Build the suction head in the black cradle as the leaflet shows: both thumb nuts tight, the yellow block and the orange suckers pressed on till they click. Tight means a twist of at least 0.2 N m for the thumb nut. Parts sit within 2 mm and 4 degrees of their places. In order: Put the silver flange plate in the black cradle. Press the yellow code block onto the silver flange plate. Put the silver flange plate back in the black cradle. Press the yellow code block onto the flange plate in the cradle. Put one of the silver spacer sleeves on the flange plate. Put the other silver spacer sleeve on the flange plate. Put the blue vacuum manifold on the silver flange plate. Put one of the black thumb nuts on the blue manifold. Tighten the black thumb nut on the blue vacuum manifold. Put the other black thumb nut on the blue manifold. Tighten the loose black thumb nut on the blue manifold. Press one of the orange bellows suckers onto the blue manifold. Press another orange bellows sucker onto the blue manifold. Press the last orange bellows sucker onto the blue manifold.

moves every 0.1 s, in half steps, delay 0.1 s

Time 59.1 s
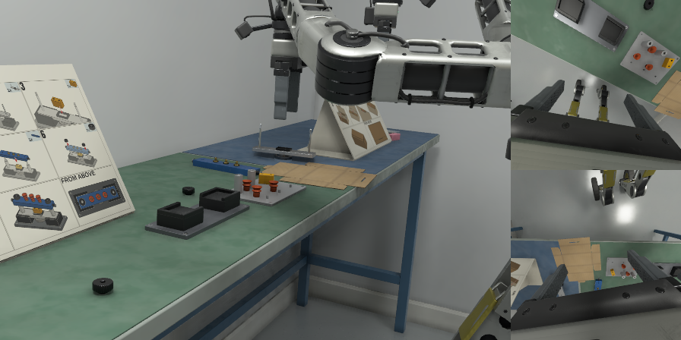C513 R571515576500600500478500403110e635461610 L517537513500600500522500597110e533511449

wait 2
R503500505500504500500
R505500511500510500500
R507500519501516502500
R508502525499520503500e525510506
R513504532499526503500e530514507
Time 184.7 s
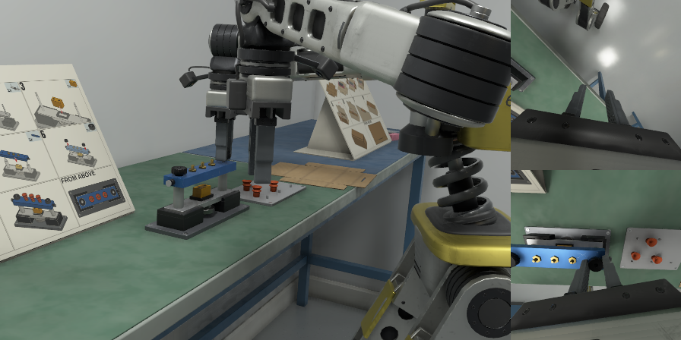C513 R489561526500600500530500595025e514518593 L505547433500600500517500401036e544508374

R502502499499608498500
R500502500499606498500
R502502499500606500500
R502502499500600500500
R500502500500564500500
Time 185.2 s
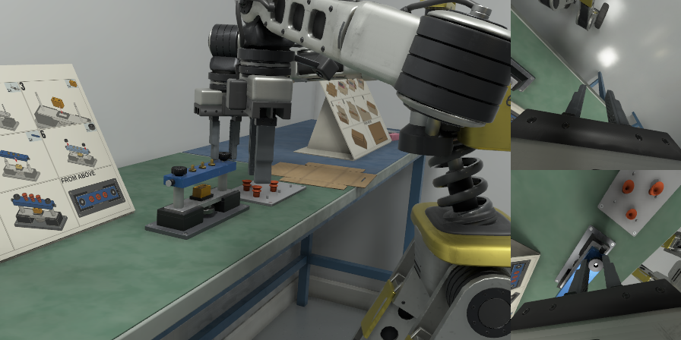C513 R489561526500600500593500536025e514519593 L505547433500600500517500401036e544507374

hold
hold
hold
R500502500500500500514
R500502500500500500509
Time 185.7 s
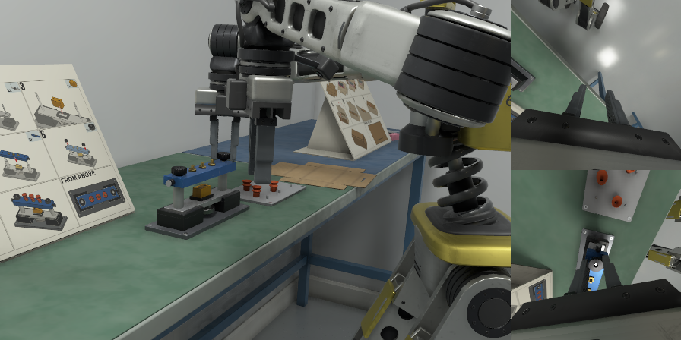C513 R490561526500600500600500498025e514520593 L505547433500600500517500401036e544507374

hold
hold
R500500500500474500500
R500500500500432500500
R500500500500402500500
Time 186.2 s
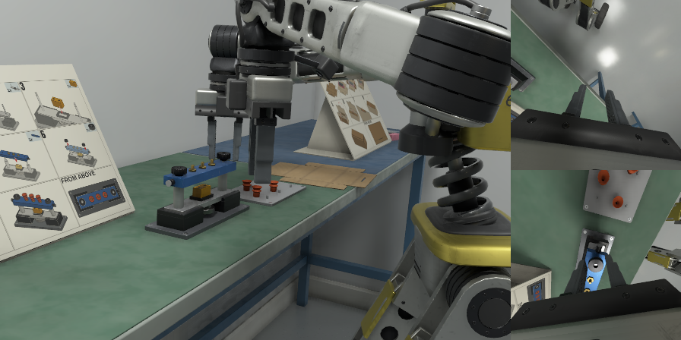C513 R490561526500600500600500505034e514520593 L505547433500600500517500401036e544507374

R500500500500392500500
R500500500500392500500
R500500500500392500500
R500500500500390500500
R500500500500390500500
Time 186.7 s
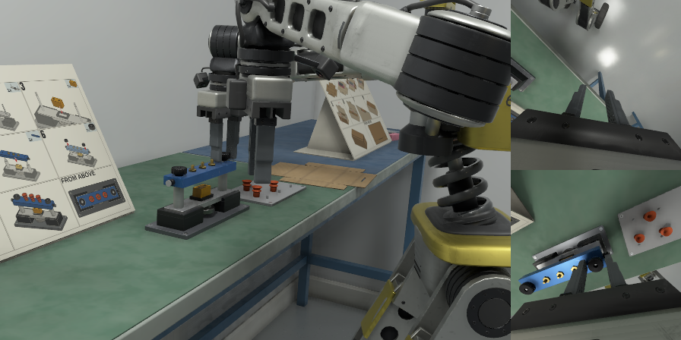C513 R490561526500600500552500585034e514518593 L505547433500600500517500401036e544507374

R500500500500392500500
R500500500500392500500
R500500500500390500500
R500500500500390500500
R500500500500392500500
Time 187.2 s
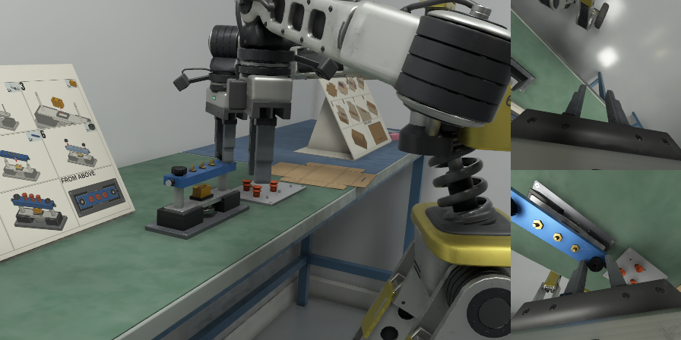C513 R490561526500600500454500589034e514517593 L505547433500600500517500401036e544507374

R500500500500392500500
R500500500500390500500
R500500500500390500500
R500500500500392500500
R500500500500392500500
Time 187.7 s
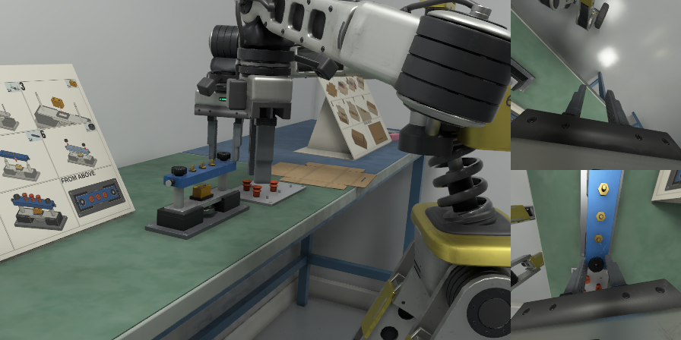C513 R490561526500600500400500506034e514516593 L505547433500600500517500401036e544507374

R500500500499390498500
R500500500499390498500
R500500500500392500500
R500500500500392500500
R500500500500390500500
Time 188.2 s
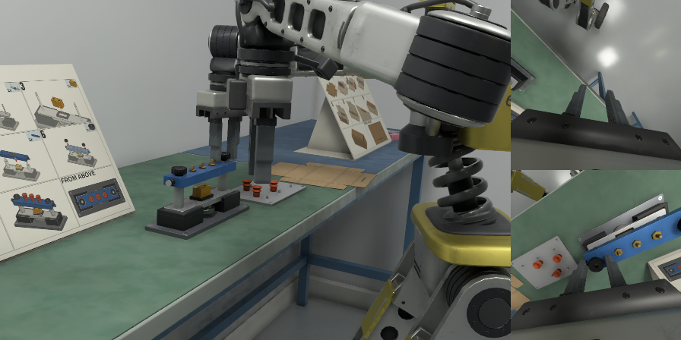C513 R490561526500600500442500418034e514515593 L505547433500600500517500401036e544507374

R500500500500390500500
R500500500500392500500
R500500500500392500500
R500500500500390500500
R500500500500390500500
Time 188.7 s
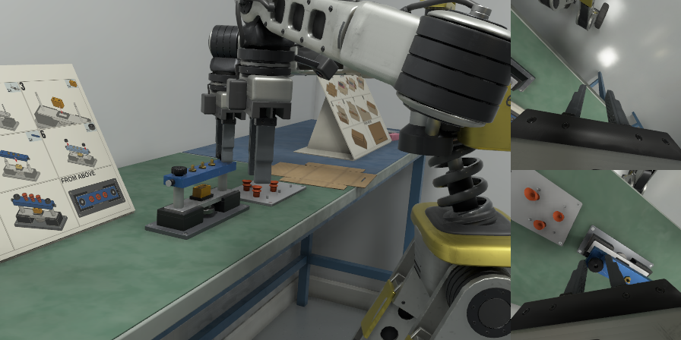C513 R490561526500600500540500408034e514515593 L505547433500600500517500401036e544507374

R500500500500416500500
R500500500500460500500
hold
hold
R498500501500500500466
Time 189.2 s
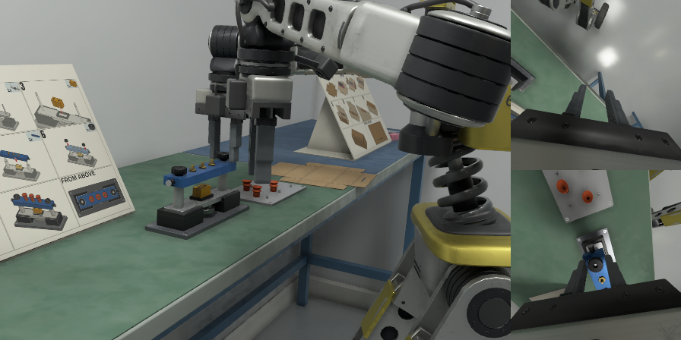C513 R490561526500600500584500446034e514514594 L505547433500600500517500401036e544507374

hold
R500500500
hold
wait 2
R500500500500546500500
R500500500500592500500e499498498
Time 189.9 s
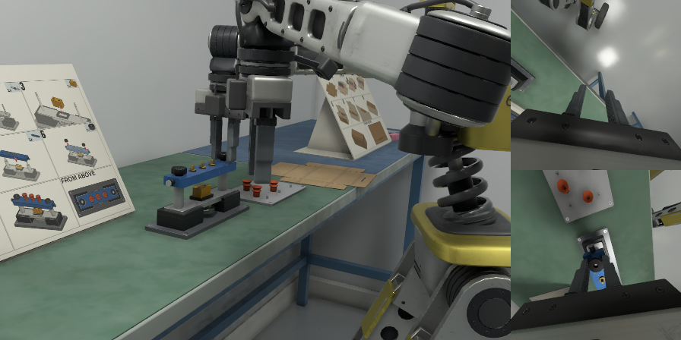C513 R490561526500600500584500446024e514514594 L505547433500600500517500401036e544507374

R500500500500608500500
R500500500500608500500
R500500500500608500500
R500500500500610500500
R500500500500610500500
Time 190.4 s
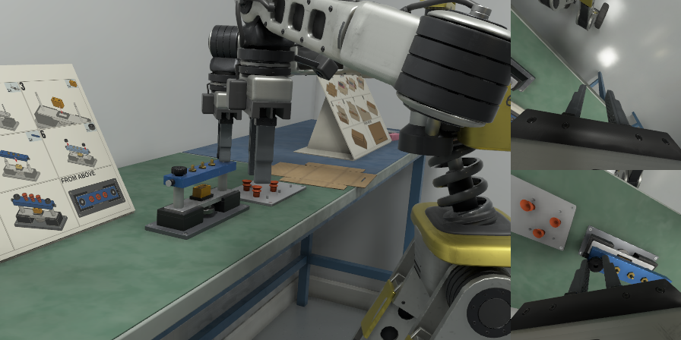C513 R490561526500600500506500400024e514515594 L505547433500600500517500401036e544507374

R500500500500608500500
R500500500500608500500
R500500500500610500500e499498498
R500500500500610500500
R500500500500610500500
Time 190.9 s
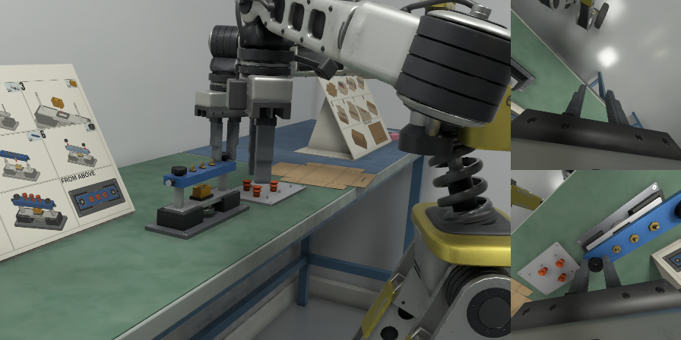C513 R490561526500600500418500443024e514515593 L505547433500600500517500401036e544507374

R500500500500610500500
R500500500500608500500
R500500500500608500500
R500500500500610500500
R500500500500610500500
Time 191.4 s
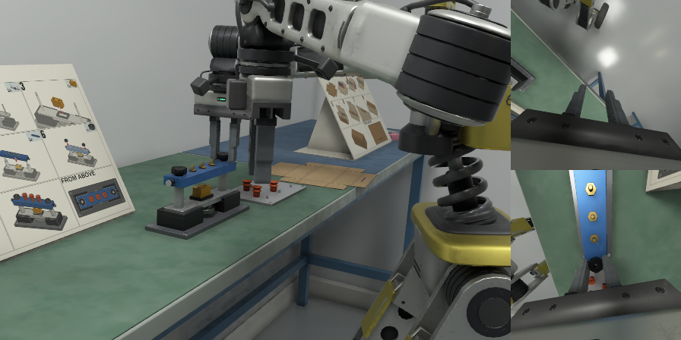C513 R489561526500600500409500540024e514517593 L505547433500600500517500401036e544507374

R500500500500610500500e499500498
R500500500500608500500
R500500500500608500500
R500498500500610500500
R500498500500610500500
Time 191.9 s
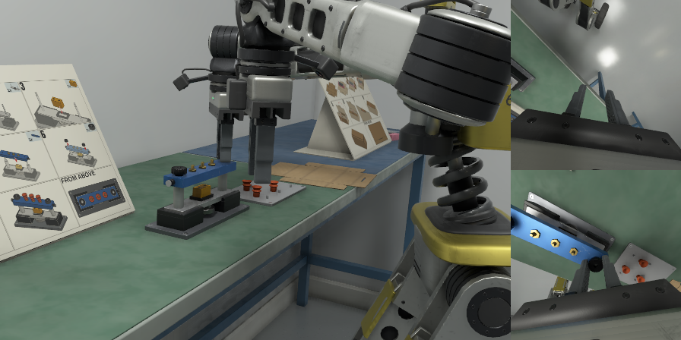C513 R489561526500600500487500599024e514517593 L505547433500600500517500401036e544507374

R500498500500610500500
R500498500500608500500
R500498500500608500500
R500498500500610500500e499500498
R500498500500610500500
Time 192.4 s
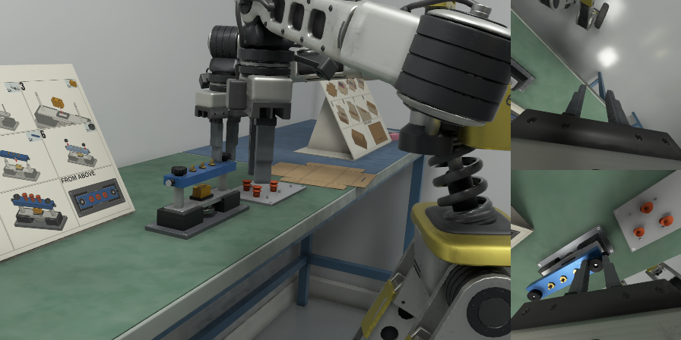C513 R489561526500600500578500563024e514519593 L505547433500600500517500401036e544507374

R500498500500602500500
R500498500500564500500
hold
hold
R500498500500500500500
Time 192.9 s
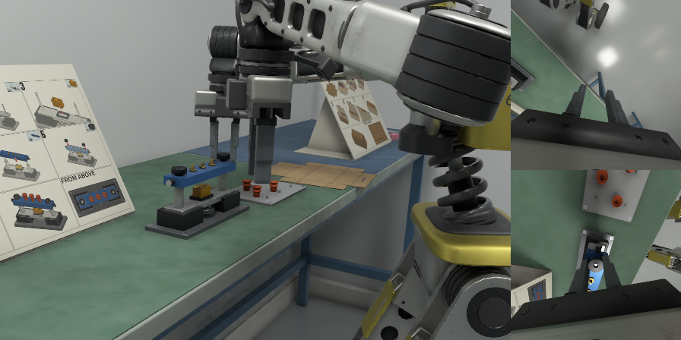C513 R489561526500600500600500498024e514520593 L505547433500600500517500401036e544507374

R500498500500500500515
R500498500500500500510
hold
hold
R502502499500492500500
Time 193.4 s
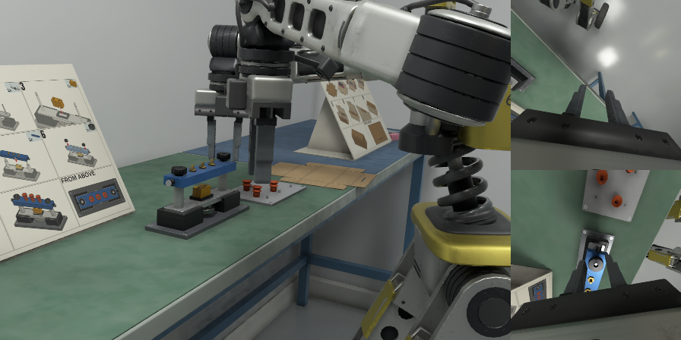C513 R489561526500600500600500498034e514520593 L505547433500600500517500401036e544507374

R502502499500454500500
R500502500500414500500
R498500501500396500500
R500500500500392500500
R500500500500392500500
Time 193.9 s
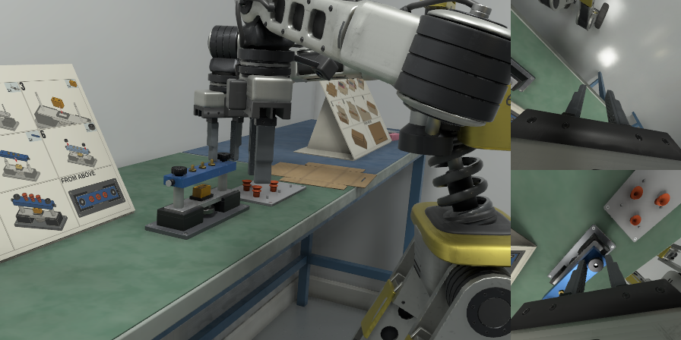C513 R489561526500600500582500558034e514519593 L505547433500600500517500401036e544507374

R500500500500390500500
R500500500500390500500
R500500500500392500500
R500500500500392500500
R500500500500390500500
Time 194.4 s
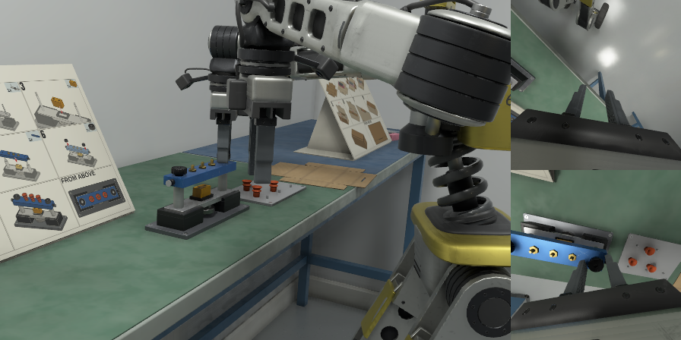C513 R489561526500600500493500600034e514518593 L505547433500600500517500401036e544507374

R500500500500390500500
R500500500500392500500
R500500500500392500500
R501500502500390500500
R501500502500390500500
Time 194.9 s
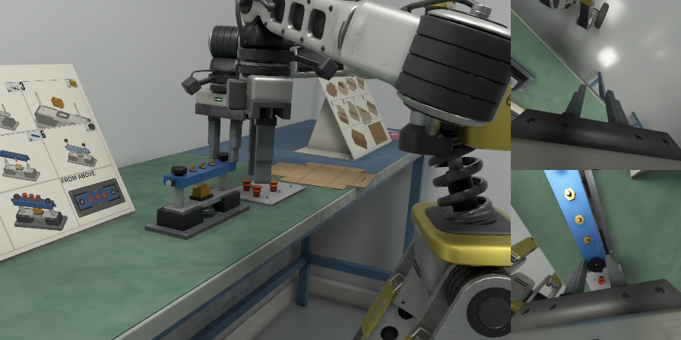C513 R490561526500600500411500546034e514517593 L505547433500600500517500401036e544507374

R500500500500392500500
R500500500499392498500
R500500500499392498500
R500500500500392500500
R500500500500390500500
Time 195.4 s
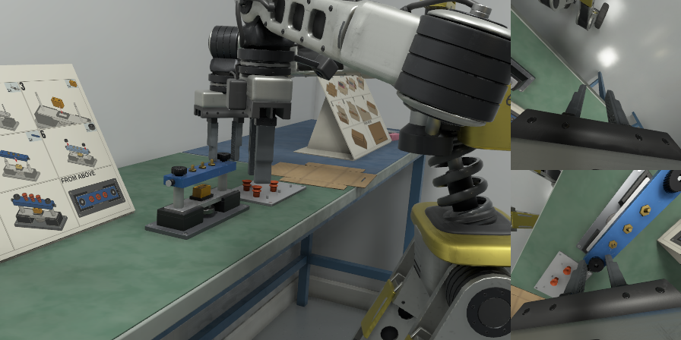C513 R490561526500600500414500448034e514516593 L505547433500600500517500401036e544507374

R500500500500390500500
R500500500500392500500
R500500500500392500500
R500500500500390500500
R500500500500390500500
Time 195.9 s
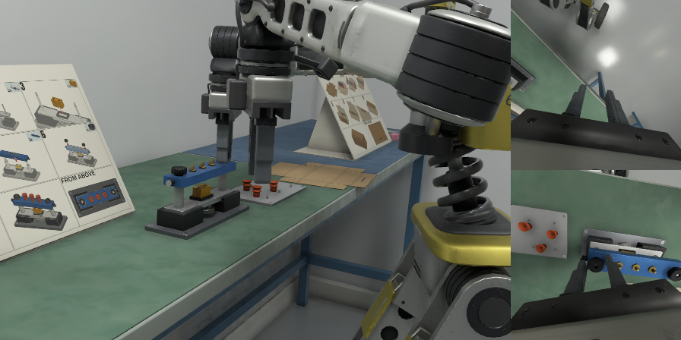C513 R490561526500600500500500400034e514515594 L505547433500600500517500401036e544507374

R500500500500392500500
R500500500500392500500
R500500500500398500500
R500500500500436500500
R500500500500478500500
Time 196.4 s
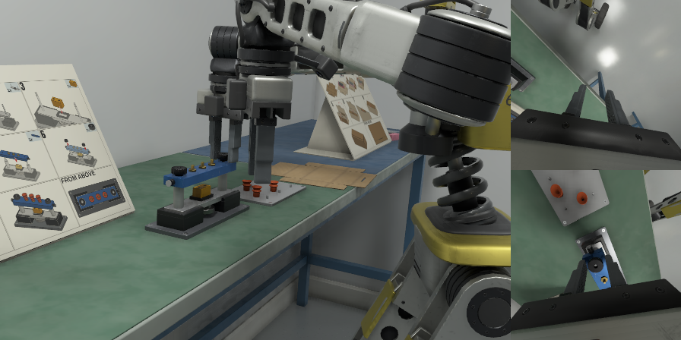C513 R490561526500600500582500443034e514514594 L505547433500600500517500401036e544507374

hold
R500500500500500500466
hold
hold
hold
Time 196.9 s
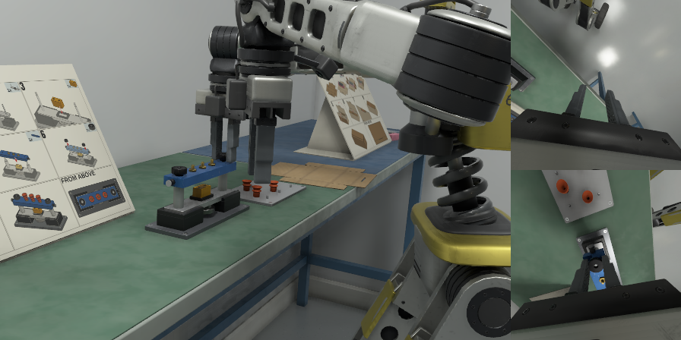C513 R490561526500600500584500446023e514514594 L505547433500600500517500401036e544507374

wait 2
R500500500500546500500
R500500500500590500500
R500500500500608500500
R500500500500608500500e498498496
R500500500500608500500
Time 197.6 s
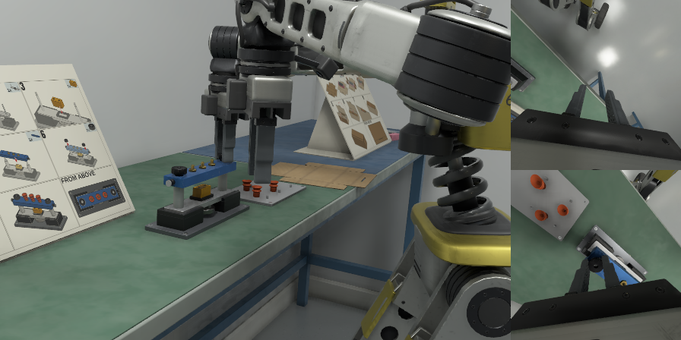C513 R490561526500600499545500411023e514515594 L505547433500600500517500401036e544507374

R500500500500610500500
R500500500502610499500
R500500500500610500500
R500498500500610500500
R500498500500608500500
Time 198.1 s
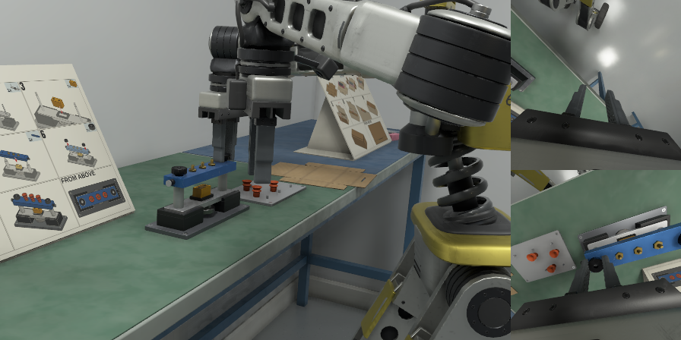C513 R490561526500600500438500421023e514515594 L505547433500600500517500401036e544507374

R500498500500608500500
R500498500500610500500e499498498
R500498500500610500500
R501498502500608500500
R501498502500608500500
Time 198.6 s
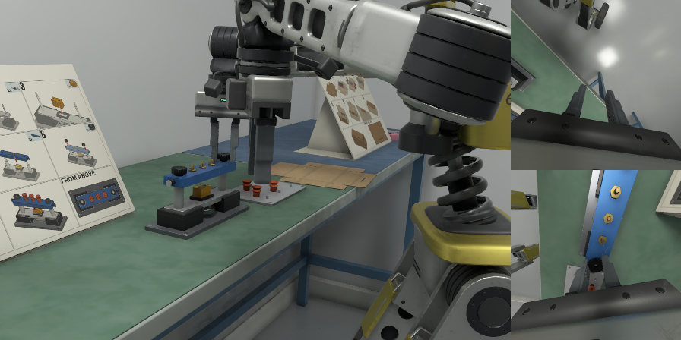C513 R489561526500600500400500501023e514516593 L505547433500600500517500401036e544507374

R501498502500610500500
R500498500500610500500
R500498500500610500500
R500498500500608500500e499496503
R502498499500608500500 Le503500501
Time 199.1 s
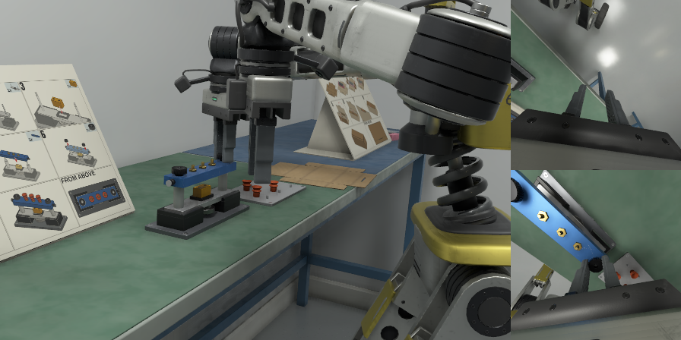C513 R489561526500600500458500591023e514517593 L505547433500600500517500401036e544507374

R502498499500610500500
R502498499500610500500
R502498499499608498500
R502498499499608498500
R502498499500610500500
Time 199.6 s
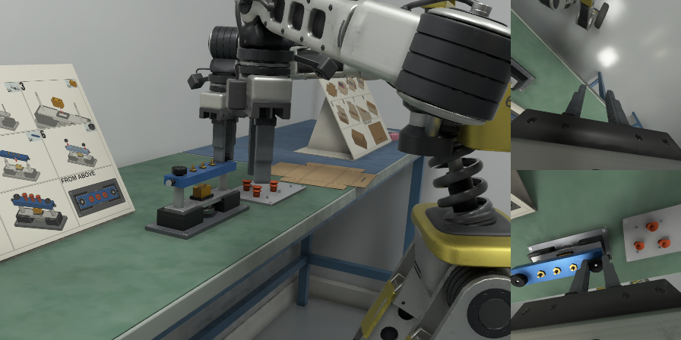C513 R489562526500600500555500583023e514517593 L505547433500600500517500401036e544507374

R501498497500610500500
R501498497500608500500
R499498498500602500500
R499498498500564500500
hold
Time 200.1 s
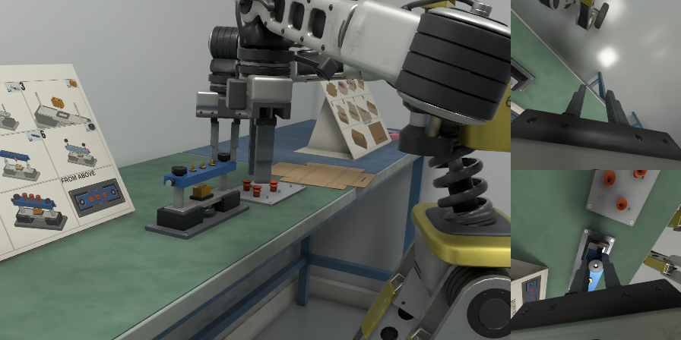C513 R490562526500600500600500502023e514519593 L505547433500600500517500401036e544507374

R502498499500504500500
hold
hold
R500498500500500500515
R500498500500500500511
